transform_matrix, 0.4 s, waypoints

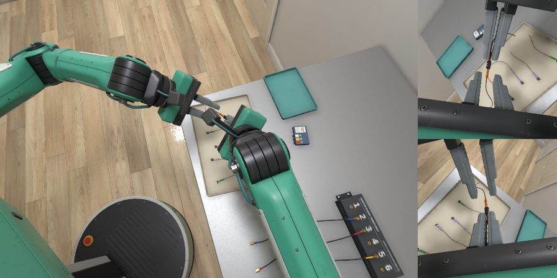R 596 -120 165, 37 58 -72, 86 9 51, 4. L 590 -67 168, 47 -57 -67, -84 -8 -53, 20. Camera 401 -262 685, 23 27 -93, 65 -76 -6
right matrix: -0.363 0.855 0.370 0.596 0.807 0.090 0.584 -0.120 0.466 0.510 -0.723 0.165; gripper: 0.004
left matrix: -0.251 -0.845 0.473 0.590 -0.818 -0.076 -0.571 -0.067 0.518 -0.530 -0.672 0.168; gripper: 0.020

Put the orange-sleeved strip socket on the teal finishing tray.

right matrix: -0.301 0.866 0.399 0.626 0.795 -0.003 0.606 -0.131 0.526 0.499 -0.688 0.171; gripper: 0.000
left matrix: -0.274 -0.821 0.501 0.559 -0.785 -0.110 -0.610 -0.034 0.556 -0.560 -0.614 0.213
